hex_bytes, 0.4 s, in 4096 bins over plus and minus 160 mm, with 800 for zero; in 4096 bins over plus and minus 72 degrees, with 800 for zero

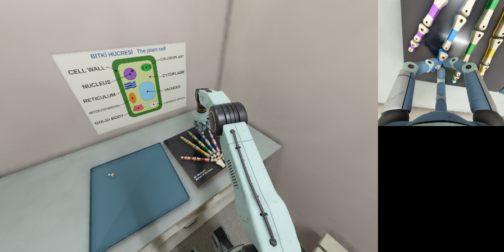R 78 590 667, 1 100 -5, -94 0 -33, 12, tips 0 -15 146, 11 7 146, -12 7 146. Base. Camera 646, 0 64 77, 100 0 0

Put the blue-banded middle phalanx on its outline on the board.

7F1802897807802801FFE800800800800800800800800800800800800
